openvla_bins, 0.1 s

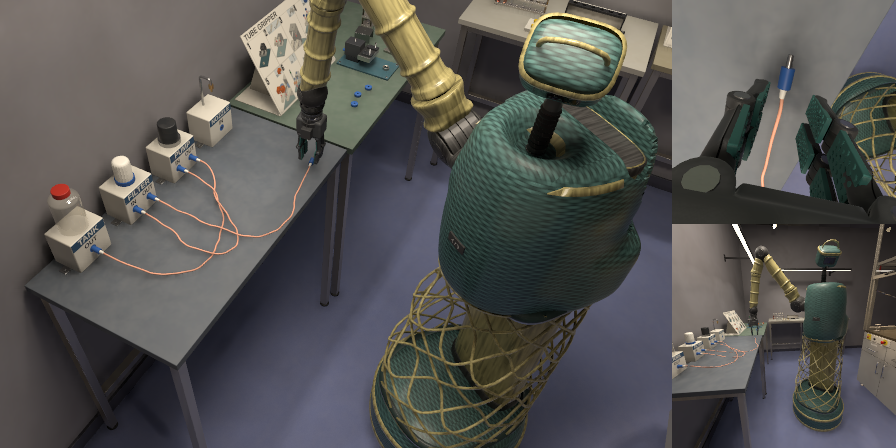R -79 -223 1883, -5 66 75, 94 29 -19, 38. Camera 1298, 5 -68 -73

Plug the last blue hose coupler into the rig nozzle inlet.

127 131 133 128 124 124 81
